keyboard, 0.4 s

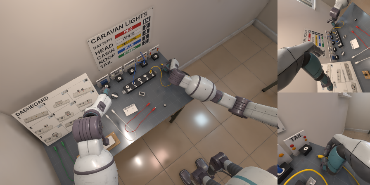R 195 1108 700, -46 80 38, 64 1 77, 0, tips 25 43 133, 28 68 135, 9 54 84. L -202 789 280, -49 82 31, -54 0 -84, 119, tips 21 14 152, 30 -130 154, 6 -130 154. Base. Camera 1911, 0 92 40, 100 0 0

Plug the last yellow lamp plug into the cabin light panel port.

R> a3 r46 s1 i7 q11 l9 thumb -1 -2 1 index -1 2 1 middle 0 2 -5
